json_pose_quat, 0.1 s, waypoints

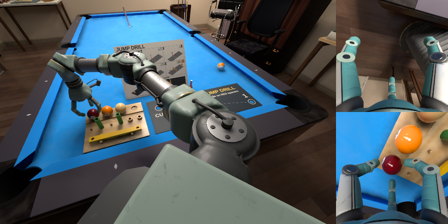R 635 -279 71, 0 0 -100, -74 67 0, 63, tips 0 -40 146, 34 20 146, -34 20 147. L 396 239 225, 0 0 -100, 0 -100 0, 142, tips 0 82 147, 71 -41 147, -71 -41 147. Base. Head -60 47. Camera 66 -69 555, 34 -59 -73, -87 -50 0
{"right": {"position": [0.635, -0.279, 0.071], "rotation": [0.000, -0.407, 0.913, -0.001], "gripper": 0.063, "thumb": [0.000, -0.040, 0.146], "index": [0.034, 0.020, 0.146], "middle": [-0.034, 0.020, 0.147]}, "left": {"position": [0.396, 0.239, 0.225], "rotation": [0.000, -1.000, 0.000, 0.001], "gripper": 0.142, "thumb": [0.000, 0.082, 0.147], "index": [0.071, -0.041, 0.147], "middle": [-0.071, -0.041, 0.147]}, "base": [0.000, 0.000, 0.000], "head": [-1.050, 0.820]}

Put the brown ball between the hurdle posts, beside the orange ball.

{"right": {"position": [0.635, -0.278, 0.042], "rotation": [-0.001, -0.405, 0.914, 0.001]}, "left": {"position": [0.396, 0.240, 0.225]}, "head": [-1.033, 0.818]}
